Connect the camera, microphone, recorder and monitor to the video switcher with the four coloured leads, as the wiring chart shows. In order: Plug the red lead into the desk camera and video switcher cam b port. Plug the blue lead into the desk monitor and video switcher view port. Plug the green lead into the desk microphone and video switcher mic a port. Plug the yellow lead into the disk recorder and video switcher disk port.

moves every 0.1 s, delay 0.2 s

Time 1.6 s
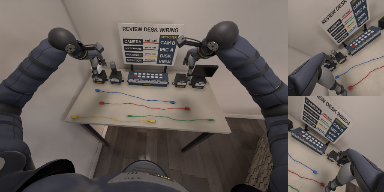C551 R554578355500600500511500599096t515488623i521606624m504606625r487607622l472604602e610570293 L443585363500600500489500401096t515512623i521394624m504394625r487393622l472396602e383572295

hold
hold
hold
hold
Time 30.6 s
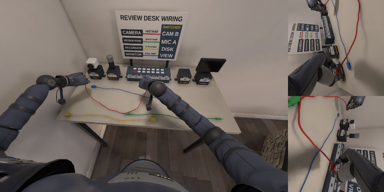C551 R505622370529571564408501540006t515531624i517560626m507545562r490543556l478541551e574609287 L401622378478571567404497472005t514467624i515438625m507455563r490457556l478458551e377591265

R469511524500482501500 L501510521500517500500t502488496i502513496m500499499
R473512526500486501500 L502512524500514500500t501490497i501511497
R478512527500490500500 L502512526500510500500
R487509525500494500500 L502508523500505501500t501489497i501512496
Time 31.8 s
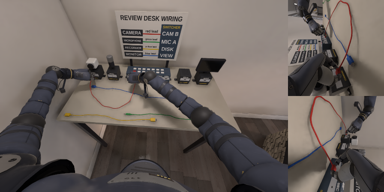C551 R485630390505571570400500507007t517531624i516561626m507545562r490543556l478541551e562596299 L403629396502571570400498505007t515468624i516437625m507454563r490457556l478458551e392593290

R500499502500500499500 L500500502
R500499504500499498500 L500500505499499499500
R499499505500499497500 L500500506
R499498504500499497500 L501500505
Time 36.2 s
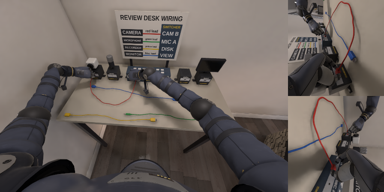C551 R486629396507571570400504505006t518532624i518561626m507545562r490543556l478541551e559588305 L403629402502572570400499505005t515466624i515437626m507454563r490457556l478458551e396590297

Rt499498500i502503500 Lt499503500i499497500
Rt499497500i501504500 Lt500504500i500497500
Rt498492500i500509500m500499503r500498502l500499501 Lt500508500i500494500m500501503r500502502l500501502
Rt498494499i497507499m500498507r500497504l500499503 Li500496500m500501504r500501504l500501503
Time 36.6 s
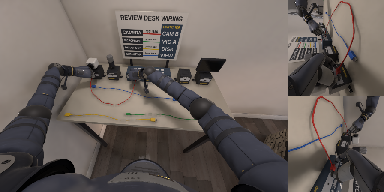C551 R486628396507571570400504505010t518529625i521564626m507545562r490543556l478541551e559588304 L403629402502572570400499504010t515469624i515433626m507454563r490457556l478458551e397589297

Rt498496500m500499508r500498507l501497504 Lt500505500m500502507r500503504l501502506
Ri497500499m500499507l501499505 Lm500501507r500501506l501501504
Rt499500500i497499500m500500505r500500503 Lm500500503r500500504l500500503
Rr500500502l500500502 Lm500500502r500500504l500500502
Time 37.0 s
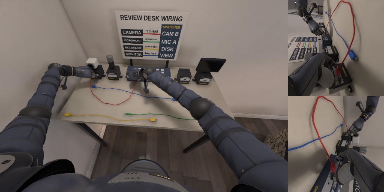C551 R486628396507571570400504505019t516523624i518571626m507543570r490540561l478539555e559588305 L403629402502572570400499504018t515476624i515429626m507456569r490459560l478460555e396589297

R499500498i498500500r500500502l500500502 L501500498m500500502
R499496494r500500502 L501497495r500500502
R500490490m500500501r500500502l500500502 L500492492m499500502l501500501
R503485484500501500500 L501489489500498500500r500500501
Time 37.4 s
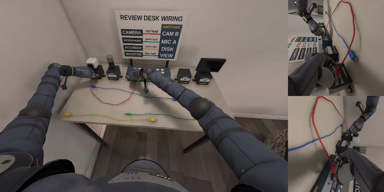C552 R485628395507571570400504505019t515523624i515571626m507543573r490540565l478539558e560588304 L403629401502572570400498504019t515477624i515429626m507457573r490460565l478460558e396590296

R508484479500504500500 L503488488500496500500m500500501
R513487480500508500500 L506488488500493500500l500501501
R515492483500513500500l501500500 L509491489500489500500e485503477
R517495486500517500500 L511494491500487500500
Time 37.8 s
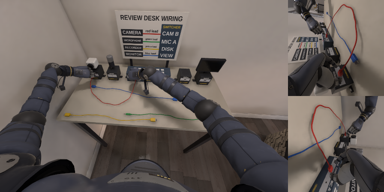C551 R488622388510571570401504510019t515523624i515571625m507543574r490540566l478539559e568591302 L404624397499572570400498500019t515477624i515429626m506457574r490460566l479460559e390592288

R519497487500518500500 L513495492500486499500t500501500
R521500489501518500500 L515496493501486499500
R522501491501518500500 L516496494501486500500
R521501490500517500500 L517497495500486500500
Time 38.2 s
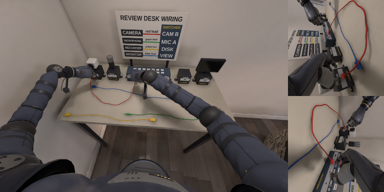C551 R497621382526571566406504534019t515523624i515571625m507543574r490540566l479539559e571597298 L408622393485572568402499480019t515477624i515429626m507457574r490460566l479461560e385593280

R521501490500517500500 L517499496500486500500
R521501491501518500500 L517500497500486500500
R521501491501518500500 L517501497500485499500
R521501491500518500500 L518501498500485499500
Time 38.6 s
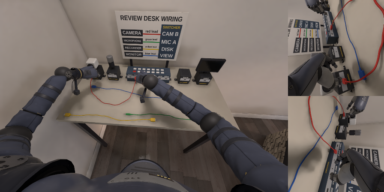C551 R507621377542571557418503558019t515523624i515571625m507543574r490540566l479539559e571602294 L415621391470571564409498459020t515477624i515429626m507457574r490460566l479461560e386596278

R521502491500517500500 L517501498501485500500
R522501491500517500500e500504498 L517501498501486501500
R522501491500518500500e499503499 L517502497500486500500
R522501492500518499500 L516502497500485500500
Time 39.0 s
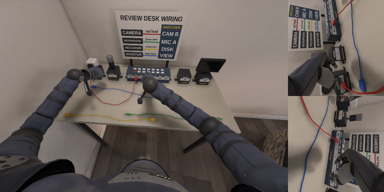C551 R517622373555571544436502577019t515523624i515571625m507543574r490540566l479539559e571605292 L422622390457571556420499440020t515477624i515429626m507457574r490460566l479461560e394603279

R522502492500517499500 L516502497500485500500
R521502491501517500500 L516502497500486500500
R521503491501518500500 L516503497500486501500
R522503491500518500500 L516504497500485501500
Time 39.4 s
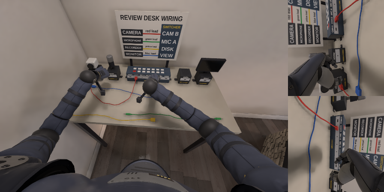C551 R527622369565570528459501591019t515523624i515571625m507543574r490540566l479539559e570606290 L429622388446571545435500424020t515477624i515429626m507457574r490460566l479461560e405610282

R522504491500518500500 L515505496500485500500
R521505491500517500500 L515505496500486500500
R521506490500517500500 L515505496500486501500
R520508490500517500500 L514505496500486501500
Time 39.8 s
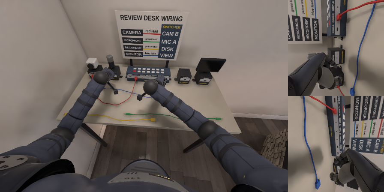C551 R538624363570571508489500599019t515523624i515571625m507543574r490540566l479539559e569608289 L436625386437571530456500410020t515477624i515429626m507457574r490460566l479461560e416615286

R519509491500516499500 L512505496500487500500
R516508493500514499500 L510505496501489500500
R513507494500512500500 L508504497500491500500
R508504495500508500500 L505503498500495500500
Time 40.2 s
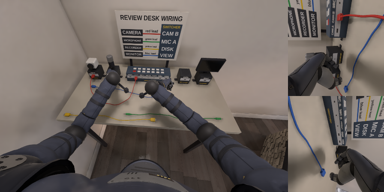C551 R546627359570571493511500599019t515523624i515571625m507543574r490540566l479539559e568609287 L441626384432571519473500404020t515477624i515429626m507457574r490460566l479461560e427617288

L502501499500498500500
hold
hold
R500501500i500499500
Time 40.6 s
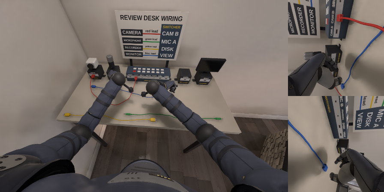C551 R548629357569571486520500598019t515523624i515571625m507543574r490540566l479539559e568610287 L442627383431571514480500402020t515477624i515429626m507457574r490460566l479461560e429617289

R503505500t500503500i500496500
R505510499t501508499i501491499m500500498r500500498l500500498
R506514499t500501500i500499500m500501500r500499500l500500501
R506516499i500503500r500500501l500500501e506502495
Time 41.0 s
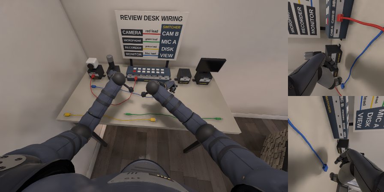C551 R549630357569571486520500598016t515525624i515568626m507543574r490540566l479539559e568611286 L442628383431571514480500402020t515477624i515429626m507457574r490460566l479461560e429617289

R505516499r500500501l500500501
R503514500t500503500i500496500
R501511500i500495500
R500507500t500505500i500495500
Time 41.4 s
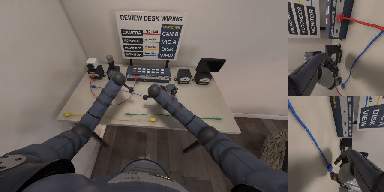C551 R551637357569571486520500598016t515525624i515569625m507544574r490540566l479539560e570612284 L442628383431571514480500402020t515477624i515429626m507457574r490460566l479461560e429617289

R499504500t500504500i500495500
Rt500503500i500495500
Rt500504500i500494500
Rt501504499i501494498
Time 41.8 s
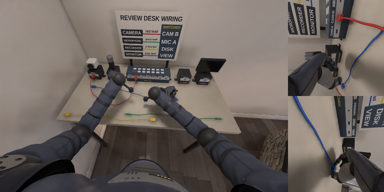C551 R551640357569571486520500598008t515530624i515563626m507544574r490540566l479539560e570613284 L442628383431571514480500402020t515477624i515429626m507457574r490460566l479461560e429617289

Rt502513496i503485495m500499498r500500497l500500498
R500501499t502522492i504477490m500500497l501500497
Rt503525490i505476489r500500497
Ri505475489m500500497r500500497l501501497
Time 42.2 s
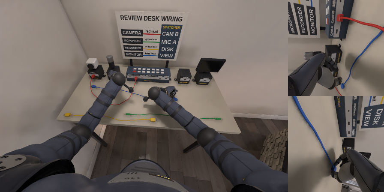C551 R551640357569571486520500598006t515531624i515561626m507544573r490540565l479539559e570613283 L442628383431571514480500402020t515477624i515429626m507457574r490460566l479461560e429617289

R501499500t503525491m500500497r500500497 L501500500
R508494499m500500497r500500497l500500498 L506500500
R517488499t503521493i504479492m500500497r500500497l500500498 L511500499500499500500
R527485498t502514496i503486496m500500497l500500498 L517500499
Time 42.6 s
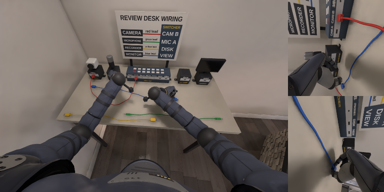C551 R552640357569571486520500598005t515532624i515561625m507544569r490540561l479540555e571612283 L443628383431571514480500402020t515477624i515429626m507457574r490460566l479461560e430617289

R536484497t502511497i502489497m500500497r500501497l500501498 L520500499500499501500
R542487497t501511497i501488496m500500497l500501498 L524500498500498501500e514498507
R544490497m500500497 L528500498500498500500e509493512
R546492497500499500500m500501498r499501499l500501499 L531501498500498500500e507489516
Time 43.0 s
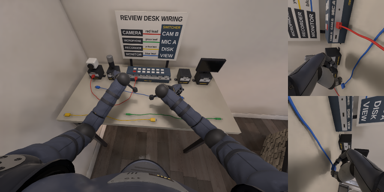C551 R565633356569571486520500598006t515531624i516561626m507544566r490541558l479540552e582611280 L450628382431571513481500402020t515477624i515429626m507457574r490460566l479461560e436617291

R546493497500498500500 L532501498500498500500e513490514
R546495496500498500500 L533501498500498500500e522494510
R546495496500498500500r500502499 L535500498500498499500e527496507
R546496496500498500500 L535501498500498499500e528495506
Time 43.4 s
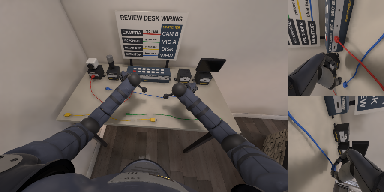C551 R585630355569571488518500598007t515531624i516561625m507545563r490541556l478541551e597609273 L464629381430570511484500401020t515477624i515429626m507457574r490460566l479461560e442613297

R546496496500497500500 L534500498500498500500
R546497496500497500500 L533501498500498500500
R546498496500497500500e529485479 L533500498500498500500e525489508
R546499496500497500500e527483480 L532501498500498500500e519485512
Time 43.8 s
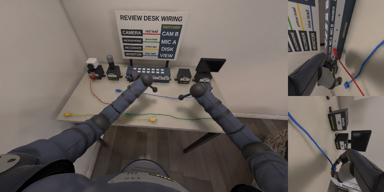C551 R606628353570571490514500599007t515531624i516561625m507545563r490543556l478542551e610604264 L479629380430571509488500401020t515477624i515429626m507457574r490460566l479461560e454610299

R546499497 L529501498500498500500e515483514
R544500496501498500500 L525500498e513484512
R541500496501497500500 L520500499500499499500e512486509
R534499497 L517500499500499499500e512488506
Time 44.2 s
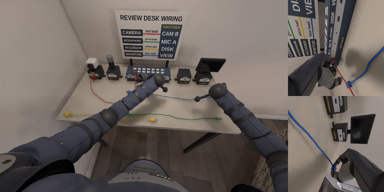C551 R626628352570571493510500599007t515531624i516561625m507545563r490543556l478542551e620597256 L493629380429570506491500400020t515477624i515429626m507457574r490460566l479461560e462603305

R525500498500499500500 L513500499500499500500e510491504
R513499499500499500500 Le505496502
L501500500
hold
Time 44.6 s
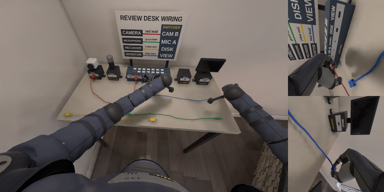C551 R639628351570571495508500600007t515531624i516561625m507545563r490543556l478542551e625593252 L500629379429570506492500400020t515477624i515429626m507457574r490460566l479461560e466599307

hold
hold
Rt502512497i501489497
L499502498t501498500i501504499
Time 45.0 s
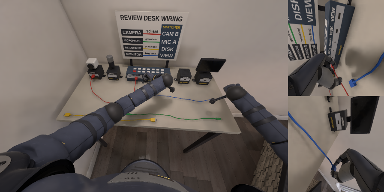C551 R640627351570571495507500600007t515531624i516561625m507545563r490543556l478542551e625593251 L500629379429571505492500400020t515477624i515429626m507457574r490460566l479461560e466599307

L496504493500502500500t501494499i501509498m500500499r500500498l500500499e488505499
L494507488500505499500t500499500i500503499m500499500r499500500l501500500e479508499
L493509485500506499500t500495499i500505499m500500499r500500499l500500499e476510497
L493511484500505500500t499502501i499496501m500500501r500500501l500500501e479512494
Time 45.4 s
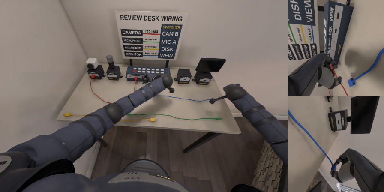C551 R639628351570571495507500600007t516532624i515562626m507545563r490543556l478542551e625593251 L499630377430571507490500401013t515474624i516435624m507457573r490460565l479461559e461601306

L494512485500504500500t500502501
L496512487500503500500
L497512492
R500500500 L498511495t500494500i500505500
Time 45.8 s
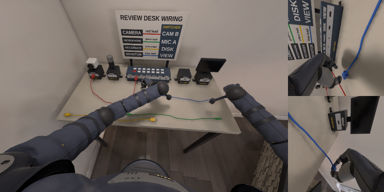C551 R640628351570571495507500600007t516532624i515562626m507545563r490543556l478542551e625593251 L496635371431571513482500402016t515475624i515432625m507457574r490460566l479461560e454607303

L499509498i500505500
L500507500t500494500i500505500
L501503500t500495500i501505500
Lt501495500i501505500
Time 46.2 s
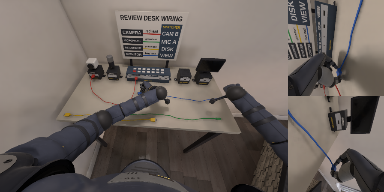C551 R640628351570571495507500600007t516532624i515562626m507545563r490543556l478542551e625593251 L496640369431571513482501402010t515471625i515435625m507457574r490460566l479461560e453608302

Lt501499500i501504500
Lt502491497i502510497m500500499r500500499l500500499
Lt502481493i503519493m500500497r500500497l501500497
Lt503474490i504526489
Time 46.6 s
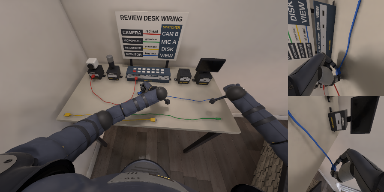C551 R640628351570571495507500600007t516532624i515562626m507545563r490543556l478542551e625593251 L496640369431571513482501402008t514469625i515437626m507457574r490460566l478461560e453608302

Li505525489m500500497r500500497l501499497
Lt503475490i501525489m500500497r500500497l501500497
L500506499498500500500t506477491m500500497l500500498
L500501501t504488496i502512496m500500499r500500499l501500500
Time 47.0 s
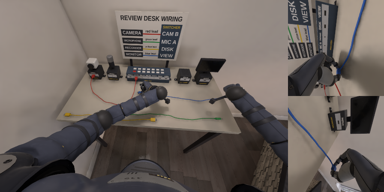C551 R640627351570571495507500600007t516532624i515562626m507545563r490543556l478542551e625593252 L496639369431571514482501402004t511466624i518439625m507457571r490460562l479461556e454608302

L500502500500500500500t501500500i501499500m500500502r500500502l500500502
L500502501t501501500i501498500
Lt501501500i503497501
Rt500511497i502488496 L500501501t501502500i502495501
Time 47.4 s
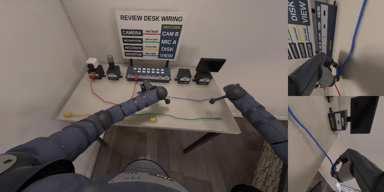C551 R640628351570571495507500600007t516532624i515562626m507545563r490543556l478542551e625593252 L496639369431571514482502402006t511469624i520439625m507457570r490460562l479461556e453608302

L500501500t502507500i500490501m500500501r500500501l500500501
L501498500t503508500i498487500m500500502r500500502l500500502
L502493500t503506500i495488500m500500503
L504487499t502502500i496495500r500500502
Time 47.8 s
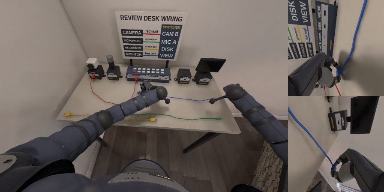C551 R640628351570571495507500600007t515531624i515561626m507545563r490543556l478542551e625593252 L496639370431571514482502402014t512474624i521434626m507457571r490460563l479461558e453608302

L505482497i496501500l500500501
L505481497499500499500i498503500
L504483499i499503500
L502489500499500500500
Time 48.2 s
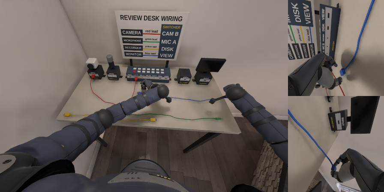C551 R640628351570571495507500600007t515531624i515561626m507545563r490543556l478542551e625593251 L498633369431571514482501402021t515478624i516427626m507457574r490460566l479461559e455606304

L501496500
hold
hold
L498505500500504500500i500502499
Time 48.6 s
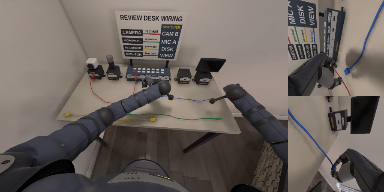C551 R640628351570571495507500600007t515531624i515561626m507545563r490543556l478542551e625593251 L499629368431571513482500402020t515478624i515429626m507457574r490460566l479461560e455605304

L496511500500508501500t501495499i501507498m500500499r500500499l500500499
L494515499500510501500t500498500i499501500m499500500r499500500l501500500
L494516499500511500500t500494499i500506499m500500499r500500499l500500499
L496515499500507500500t501487497i501513497m500500497r500500497l500500498
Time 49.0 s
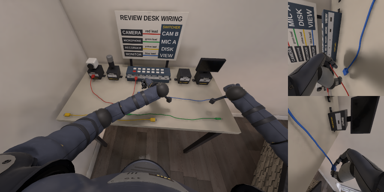C551 R640628351570571495507500600007t515531624i515561626m507545563r490543556l478542551e625593251 L497633369432571520472500404015t515475624i516433625m506457573r490460565l479461559e451607303

L498514500t500499500i500502500m500500501r500500501l500500501e494502498
L499511500t501494499i501505499m500500499r500499500l500500499
L499508500t499503502i499497502m500500502r500500502l500500501
L499506500t500499500i500502500
